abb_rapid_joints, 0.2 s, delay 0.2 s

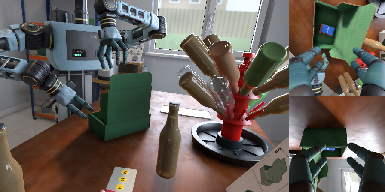R joints 53 70 -68 119 -70 54 32, 392 -125 849, -1 71 -70, -100 -2 0, 46, tips 19 -31 131, 19 31 131, -19 31 131, -19 -31 131. L joints 107 14 -82 101 -88 100 98, 426 -16 1035, 28 4 -96, 94 20 29, 67, tips 18 41 131, 19 -41 131, -19 -41 131, -19 42 131. Torso joints 621. Base. Camera 1085 -387 1136, -74 61 -29, 61 79 7
T_ROB_R: MoveAbsJ [52.7,70.3,-68.5,119.4,-70.4,53.8,32.3], vmax, fine, tool0;
T_ROB_R: g_MoveTo 46.5;
T_ROB_R: Set_thumb [18.5,-31.3,131.1];
T_ROB_R: Set_index [18.6,31.4,131.0];
T_ROB_R: Set_middle [-18.6,31.1,130.9];
T_ROB_R: Set_ring [-18.6,-31.3,131.3];
T_ROB_L: MoveAbsJ [107.1,14.3,-81.9,100.8,-88.1,100.0,98.5], vmax, fine, tool0;
T_ROB_L: g_MoveTo 66.7;
T_ROB_L: Set_thumb [18.4,41.4,130.6];
T_ROB_L: Set_index [18.6,-41.5,131.1];
T_ROB_L: Set_middle [-18.6,-41.2,131.2];
T_ROB_L: Set_ring [-18.6,41.6,130.7];
Set_torso [620.8];
Set_base [0.0,0.0,0.0];

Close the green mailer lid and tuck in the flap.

T_ROB_R: MoveAbsJ [52.3,65.4,-69.8,115.2,-73.0,53.1,32.5], vmax, fine, tool0;
T_ROB_R: g_MoveTo 47.3;
T_ROB_R: Set_thumb [18.5,-31.5,131.1];
T_ROB_R: Set_index [18.6,32.0,131.0];
T_ROB_R: Set_middle [-18.6,31.9,130.9];
T_ROB_R: Set_ring [-18.6,-32.2,131.3];
T_ROB_L: MoveAbsJ [108.1,5.5,-84.3,75.5,-95.4,94.5,70.6], vmax, fine, tool0;
T_ROB_L: g_MoveTo 67.0;
T_ROB_L: Set_index [18.6,-41.8,131.1];
T_ROB_L: Set_middle [-18.6,-41.6,131.2];
T_ROB_L: Set_ring [-18.6,41.9,130.7];
